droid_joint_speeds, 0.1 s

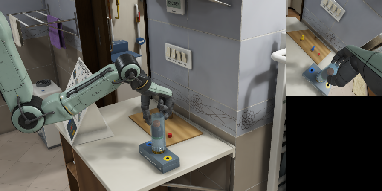R joints 20 4 112 18 -83 -27, 566 -90 186, 1 0 -100, 98 18 1, 48, tips 20 21 149, 31 88 150, 8 89 149, -13 52 67. Torso joints 838. Base. Camera 6 -1056 753, 43 81 -39, 87 -49 -7

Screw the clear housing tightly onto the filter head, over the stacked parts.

[0.03, 0.02, 0.08, 0.01, -0.09, 0.01, 0.71, 0.000, 0.000, 0.000, 0.000, 0.000, 0.000, 0.000, 0.000, 0.000, 0.000, 0.000, 0.000, 0.000, 0.000, 0.000, 0.00]
